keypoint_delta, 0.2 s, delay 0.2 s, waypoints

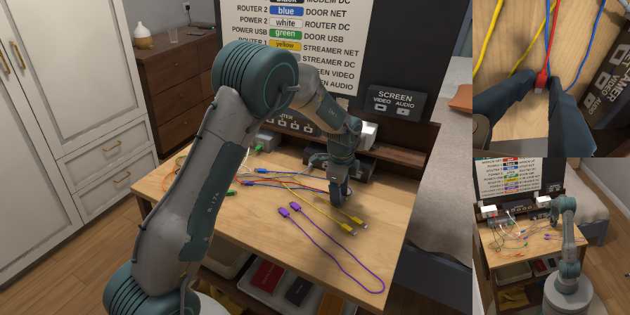R 289 628 726, 18 97 17, 53 -24 81, 30. Base. Camera 645, -3 56 83, 100 5 0

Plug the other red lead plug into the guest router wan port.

R485506499506497508499500495 B499500500
